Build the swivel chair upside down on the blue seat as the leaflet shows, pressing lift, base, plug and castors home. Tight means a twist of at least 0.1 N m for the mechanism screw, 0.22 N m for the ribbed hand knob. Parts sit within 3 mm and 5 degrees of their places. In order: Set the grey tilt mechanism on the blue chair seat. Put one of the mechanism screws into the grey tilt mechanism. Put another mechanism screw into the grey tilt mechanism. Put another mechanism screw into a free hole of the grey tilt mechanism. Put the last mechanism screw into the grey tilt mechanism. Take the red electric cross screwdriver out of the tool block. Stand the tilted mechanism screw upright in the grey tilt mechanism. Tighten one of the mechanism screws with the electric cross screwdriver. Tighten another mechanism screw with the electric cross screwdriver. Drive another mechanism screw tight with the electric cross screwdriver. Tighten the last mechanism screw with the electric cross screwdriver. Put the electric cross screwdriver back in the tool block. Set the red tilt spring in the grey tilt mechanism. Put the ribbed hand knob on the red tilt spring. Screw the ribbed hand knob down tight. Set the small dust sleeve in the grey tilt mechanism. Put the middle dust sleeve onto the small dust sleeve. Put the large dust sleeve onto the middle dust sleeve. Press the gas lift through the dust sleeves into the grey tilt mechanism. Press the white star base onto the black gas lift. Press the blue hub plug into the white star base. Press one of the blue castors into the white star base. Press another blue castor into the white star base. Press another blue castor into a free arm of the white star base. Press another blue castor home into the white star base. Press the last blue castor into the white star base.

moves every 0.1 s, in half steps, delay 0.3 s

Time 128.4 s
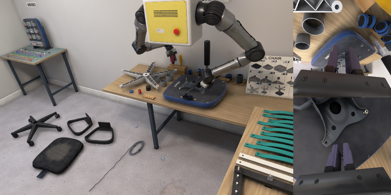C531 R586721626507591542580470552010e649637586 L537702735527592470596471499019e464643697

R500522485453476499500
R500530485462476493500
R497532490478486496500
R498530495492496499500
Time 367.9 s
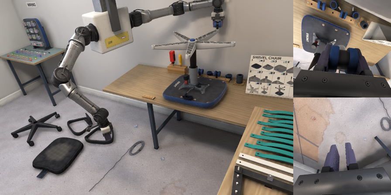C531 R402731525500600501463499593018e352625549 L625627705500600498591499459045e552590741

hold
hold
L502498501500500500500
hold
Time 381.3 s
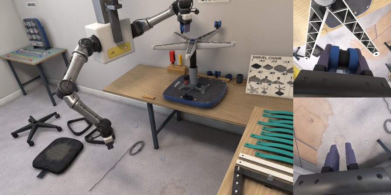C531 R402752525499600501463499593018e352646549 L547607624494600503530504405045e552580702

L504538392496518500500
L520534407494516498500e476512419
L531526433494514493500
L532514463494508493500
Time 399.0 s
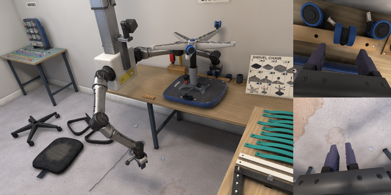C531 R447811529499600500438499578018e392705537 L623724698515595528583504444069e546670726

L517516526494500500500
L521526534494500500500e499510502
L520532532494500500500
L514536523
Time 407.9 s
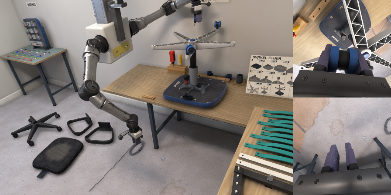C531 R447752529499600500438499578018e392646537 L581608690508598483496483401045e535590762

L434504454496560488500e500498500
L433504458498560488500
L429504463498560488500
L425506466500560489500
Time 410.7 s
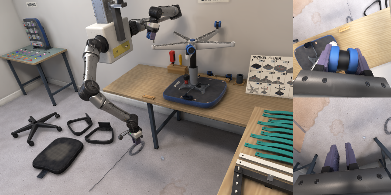C531 R447752529499600500438499578018e392646537 L489618656469594485456500590045e544593732

L494508478
L499510493
L500506500
L500502500
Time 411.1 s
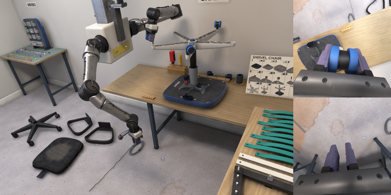C531 R447751528499600500438499578018e392646537 L487620649473596487456500590045e544591722

hold
hold
hold
L500502500e499492504
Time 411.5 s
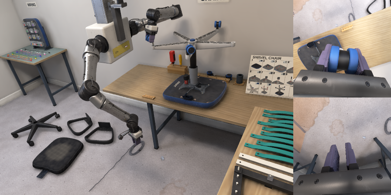C531 R447751529499600500438499578018e392646537 L487620649473596487456500590045e544591722

L500504500e497494501
L502506501
L502510501
L500510500
L500512500
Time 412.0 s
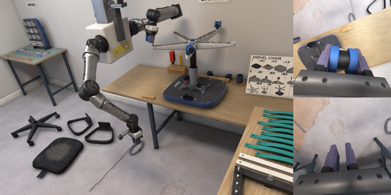C531 R447752529499600500438499578018e392646537 L487621649473596487456500590045e544591723

L500510500
L500510500
L500510500
L500510500
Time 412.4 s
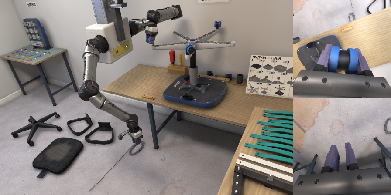C531 R447752529499600500438499578018e392646537 L487624650473596487456500590045e545593723

L500508500502500501500
L500508500
L500508500
L502508501
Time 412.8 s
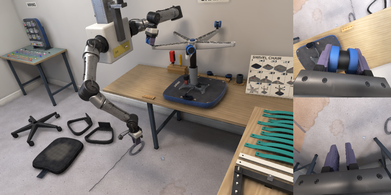C531 R447752529499600500438499578018e392646537 L487626650473596487456500590045e545594722

L500500500
hold
L500500500
hold
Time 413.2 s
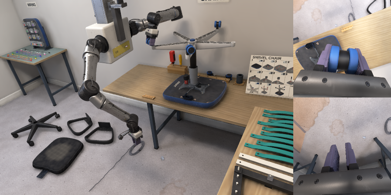C531 R447752529499600500438499578018e392646537 L487626650473595487456500590045e545594723

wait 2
L500506500
L500512500
L500516500
L500520500
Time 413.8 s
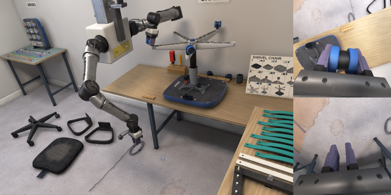C531 R447751529499600500438499578018e392646537 L487626650473595488456499590045e545594722

hold
hold
hold
L502512501
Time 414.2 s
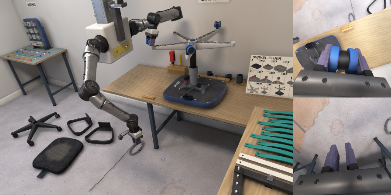C531 R447752529499600500438499578018e392646537 L487627650473595487456500590045e545595723

L502506501
L500502500
L500496500
hold
L500496500
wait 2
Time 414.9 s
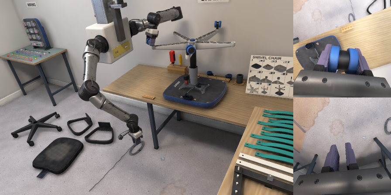C531 R447751529499600500438499578018e392646537 L487626650472595487456500590045e545595723

L500500500500500500500
hold
hold
hold
L500500500500500500518
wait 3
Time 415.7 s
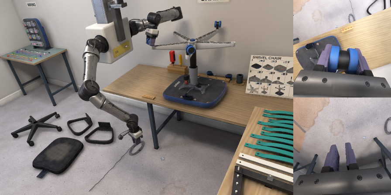C531 R447751529499600500438499578018e392646537 L487626650472595486456500590045e545595723

hold
hold
L502492501501500498500
L507472503503500497500
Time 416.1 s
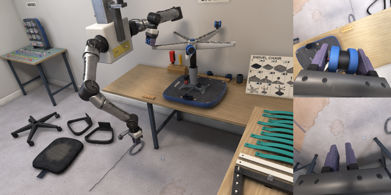C531 R447752529499600500438499578018e392646537 L487626650472595486456500590063e545595723

L519452507503496497495
L540440514501488496500
L562438523501478492500
L589452531504464491500
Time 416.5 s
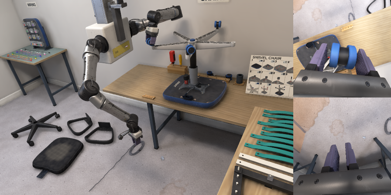C531 R447751529499600500438499578018e392646537 L489621650474596488455499589063e544592724

L607468534505452493500e487488577
L615480535505450493500
L616488538505452493500
L616494540504454495500
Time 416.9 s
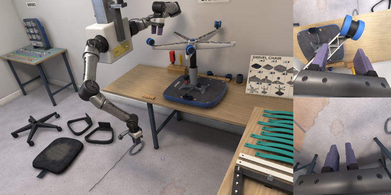C531 R447752529499600500438499578018e392646537 L507610656482597484434500575058e542588738

L616498544502458494500
L615502546503460493500e488508547
L612504549503460493500e487508542
L612504553502462494500e488508534
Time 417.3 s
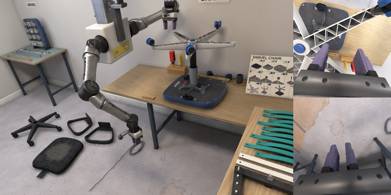C531 R447751529499600500438499578018e392646537 L533608665492598482412502548058e540590751

L611506557501464496500
L608504558503466497500
L607504562505466498500
L604504563506468500500
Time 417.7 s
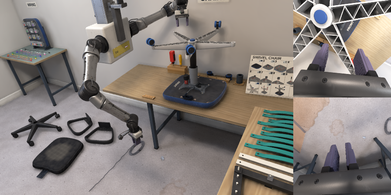C531 R447752529499600500438499578018e392646537 L557608677500598482402504521058e537592759

L603502565510470502500e503494493
L603500565516472504500e507488477
L596506566520478504500e511486468
L582528565528490500500
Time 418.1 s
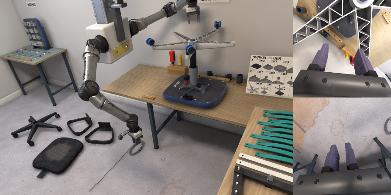C531 R447751529499600500438499578018e392646537 L580608691503599488400502497058e537593760

L558556560533504494500
L529590546535522488500
L507612535534536486500
L500618526529540486500e494536532
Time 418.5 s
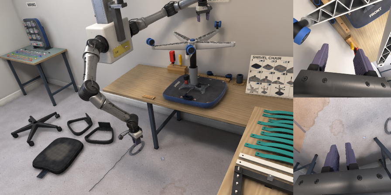C531 R448751529499600500438499578018e392646537 L598614706503600507401503489058e539592755

L503618520527540487500
L507618516525542486500
L508618512522544487500
L512618507519546490500
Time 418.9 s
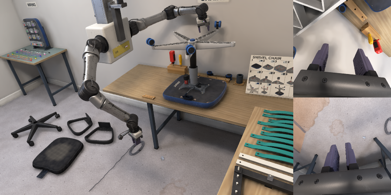C531 R447752529499600500438499578018e392646537 L600643713520594528404514523058e538601761

L516618504517548490500e497534507
L519616501515550489500e500530500
L522616500513552490500
L526616500513556490500
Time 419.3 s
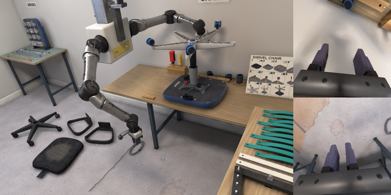C531 R447752529499600500438499578018e392646537 L602666714537588532417515554058e537610764

L528614500513558488500
L527610502512558487500
L526606504512558487500
L524600510510560487500
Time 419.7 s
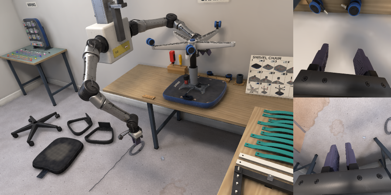C531 R447751529499600500438499578018e392646537 L607692714555581521448513584058e537618763

L517592517510560485500e494540498
L503584529510558485500
L492570536509554488500
L481544542507542492500
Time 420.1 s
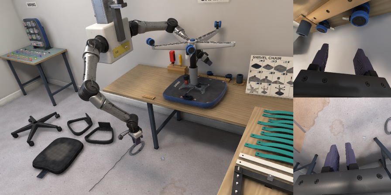C531 R447751529499600500438499578018e392646537 L612714717567574500491507599058e536628762

L479522537507528494500
L488508519503514497500
hold
hold
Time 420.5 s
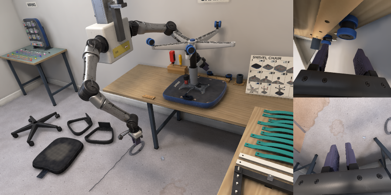C531 R447752529499600500438499578018e392646537 L608725725569570482525500597058e532634768

hold
L509510499500496500500
L519522495500494500500
L525528491499496502500
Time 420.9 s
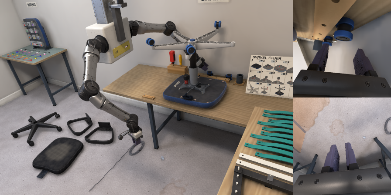C531 R447751529499600500438499578018e392646537 L608725725569570481526500597058e531634768

L528530490501496503500
L526528493
L523526496
L519520497
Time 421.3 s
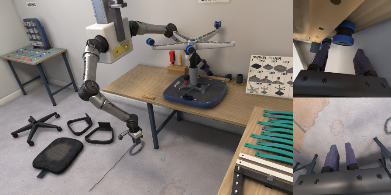C531 R447751529499600500438499578018e392646537 L613731723569571484523500597058e534639761

L514512497
L507506499
hold
hold
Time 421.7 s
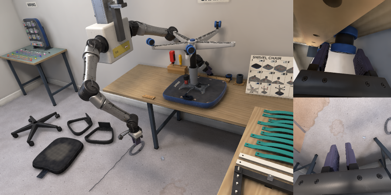C531 R447751529499600500438499578018e392646537 L618735722569571484522500597058e535643754

L500500500500500500460
L500500500500500500460
L500500500500500500460
hold
L500500500500500500460
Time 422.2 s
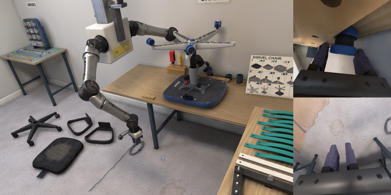C531 R447752529499600500438499578018e392646537 L618736722569571484522500597058e535644754

L500500500500500500490
L500500500500500500490
L500500500500500500490
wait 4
L500486500
L499466497497498501500
L497440481493482508500
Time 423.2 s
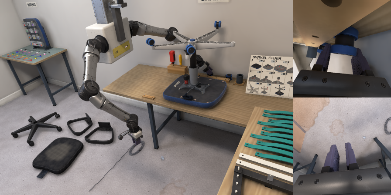C531 R447752529499600500438499578018e392646537 L618736722569571484522500598049e535644754

L490422466488464514500
L479408455485454522500e516422509
L468402461484450528500e505426519
L459396473487450532500
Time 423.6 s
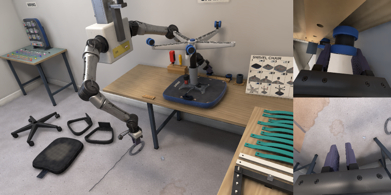C531 R447752529499600501438499578018e392646537 L617724719567574490509506599049e538632756

L457392483492450531500
L460390488494448532500
L460388493494448530500
L462384498493448529500
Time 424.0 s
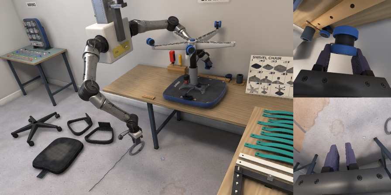C531 R447752529499600500438499578018e392646537 L610704713553585503474513596049e538617760

L466384504493448527500e494456510
L473384504493450523500e496456505
L478380502492454520500e493456506
L485380500489460517500e494460504
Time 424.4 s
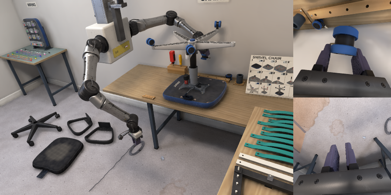C531 R447752529499600500438499578018e392646537 L601680712530594515437508578049e537607764

L489380500488468513500e495464502
L493378501489474511500e493462501
L496380499488476508500
L496390479484470509500
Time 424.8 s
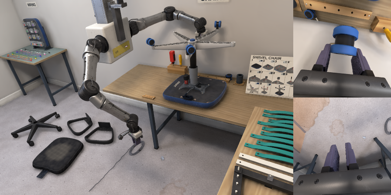C531 R447752529499600500438499578018e392646537 L596651712510599514414502551049e535598765

L496404455478460511500
L497420432475454514500
L499430418472450517500e513472451
L503442411470450516500e514476448
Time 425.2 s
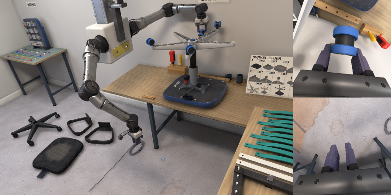C531 R447752529499600500438499578018e392646537 L595629709502600505406500534049e535591762

L507450406467452517500e514484448
L513462404465454518500e517496447
L518470402464454520500e514502448
L522482403465454523500e514508448
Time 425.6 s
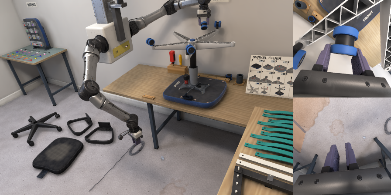C531 R447752529499600500438499578018e392646537 L596613689491597478401490493049e539586750

L523488404465456523500e513512451
L523494406465456523500
L524498406466456521500
L524500406464456520500
